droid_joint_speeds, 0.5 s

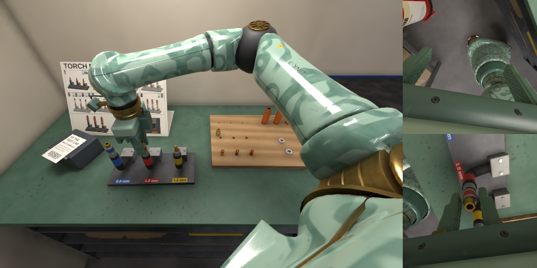R joints 112 30 -102 98 130 -101 46, 504 -126 162, -1 -3 -100, 78 -62 1, 27. L joints 144 65 -109 123 158 -121 98, 383 290 299, 0 0 -100, 0 -100 0, 110. Torso joints 273. Base. Head -40 44. Camera 156 -53 512, 55 -46 -69, -64 -77 0

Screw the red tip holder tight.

[-0.28, 0.02, 0.38, 0.01, -0.04, -0.36, -1.78, 0.75, 0.00, 0.00, 0.00, 0.00, 0.00, 0.00, 0.00, 0.00, 0.000, 0.000, 0.000, 0.000, 0.00, 0.00]
